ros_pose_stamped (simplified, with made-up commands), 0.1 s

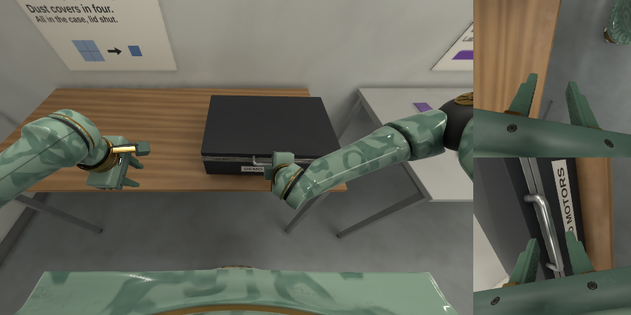R 427 -120 148, 70 -2 -72, -72 2 -70, 36. L 360 271 208, 24 -1 -97, -97 3 -24, 40. Base. Head 0 54. Camera 119 0 626, 58 0 -81, 0 -100 0
right_pose: {position: {x: 0.4272, y: -0.1201, z: 0.1479}, orientation: {x: -0.647, y: 0.664, z: -0.268, w: 0.263}}
right_gripper: {position: 0.0360}
left_pose: {position: {x: 0.3597, y: 0.2713, z: 0.2081}, orientation: {x: -0.692, y: 0.712, z: -0.089, w: 0.081}}
left_gripper: {position: 0.0399}
base: {forward: 0.0000, left: 0.0000, turn_left: 0.000}
head: {pan: 0.002, tilt: 0.949}

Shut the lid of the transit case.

right_pose: {position: {x: 0.4157, y: -0.1330, z: 0.1637}, orientation: {x: -0.646, y: 0.665, z: -0.268, w: 0.262}}
right_gripper: {position: 0.0605}
left_pose: {position: {x: 0.3596, y: 0.2712, z: 0.2082}, orientation: {x: -0.692, y: 0.712, z: -0.089, w: 0.081}}
base: {forward: -0.0001, left: 0.0000, turn_left: 0.000}
